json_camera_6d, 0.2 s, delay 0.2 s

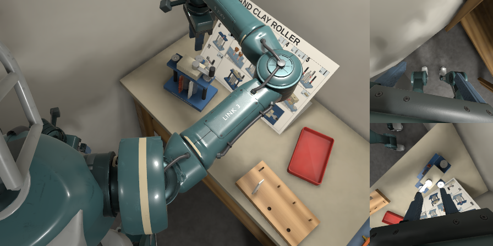R 31 -241 902, -3 45 89, -30 -85 42, 40. L -376 86 1018, -1 29 96, 99 13 -3, 110. Base. Camera 981, 3 -45 -89
{"right": {"position": [0.031, -0.241, 0.902], "rotation": [-0.953, 0.257, -0.160, -0.302, -0.854, 0.425], "gripper": 0.040}, "left": {"position": [-0.376, 0.086, 1.018], "rotation": [0.133, -0.949, 0.286, 0.991, 0.130, -0.027], "gripper": 0.110}, "base": [0.000, 0.000, 0.000]}

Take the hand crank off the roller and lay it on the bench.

{"right": {"position": [0.032, -0.229, 0.922], "rotation": [-0.898, -0.404, 0.177, 0.440, -0.796, 0.415], "gripper": 0.040}, "left": {"position": [-0.377, 0.086, 1.018], "rotation": [0.133, -0.949, 0.286, 0.991, 0.131, -0.027], "gripper": 0.110}, "base": [0.000, 0.000, 0.000]}
